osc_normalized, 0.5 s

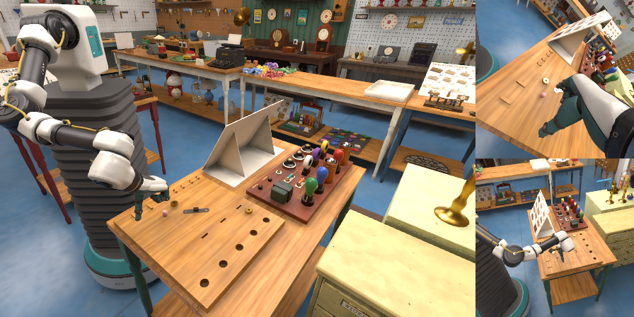R 376 -513 80, 0 0 -100, 58 82 0, 69, tips 15 -12 123, 15 101 125, 6 43 75, -10 40 66, -22 39 60. Base. Camera 613 -1089 597, 3 86 -51, 100 -2 1

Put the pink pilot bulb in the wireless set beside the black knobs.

[0.078, 0.249, -0.067, -0.007, 0.005, -0.132, 0.22, 0.001, 0.131, 0.005, 0.001, -0.147, 0.004, 0.000, 0.000, 0.000, 0.000, 0.000, 0.000, 0.000, 0.000, 0.000, 0.000, 0.000, 0.000]
